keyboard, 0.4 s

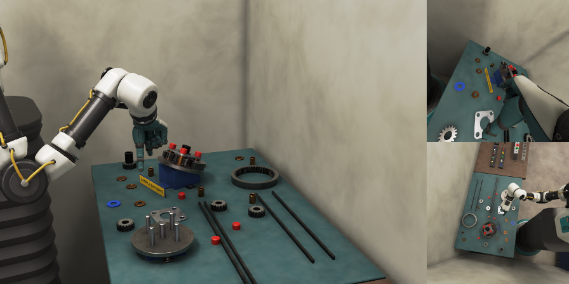R -178 488 1279, 0 100 -3, 8 3 100, 72, tips 15 -12 123, 15 105 124, 6 44 74, -10 40 66, -21 39 60. Base. Camera 1491, 0 33 94, 100 1 0

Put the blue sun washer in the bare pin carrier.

> a2 r1 w1 B -58 29 4.8
